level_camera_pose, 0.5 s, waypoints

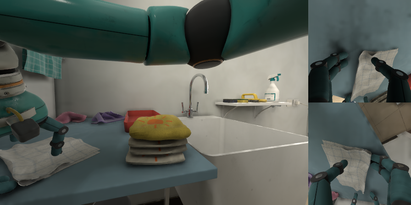R -237 130 194, -12 92 36, -38 29 -88, 55, tips 0 -37 145, 12 34 145, -12 36 146. L -432 129 269, 23 95 21, 34 -29 90, 55, tips 0 37 146, 12 -36 146, -12 -35 147. Base. Head -3 3. Camera 157, 0 5 100, 100 0 0
R441532299488592536462529412055t500500500i500500500m500500500 L392532317523595521534471590055t500500500i500500500m500500500 B500500500 E500500

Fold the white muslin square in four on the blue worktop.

R439529295488592536462529412061i500514503 L391529314523595521534471590055i500499501 E501501
